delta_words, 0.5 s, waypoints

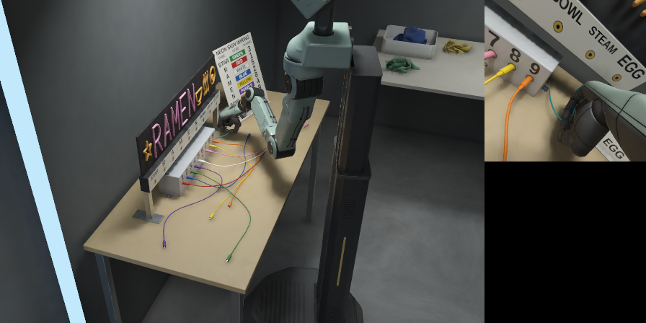R -60 1418 2197, 0 100 4, -90 -2 43, 0, tips 23 47 130, 27 62 131, 8 52 80, -13 49 72. Base. Camera 2305, 0 59 81, 100 0 0

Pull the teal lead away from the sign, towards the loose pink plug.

R right 70 up 50 near 10 tipaway 0t500508495i500493496m500502496r500503496 B501500500
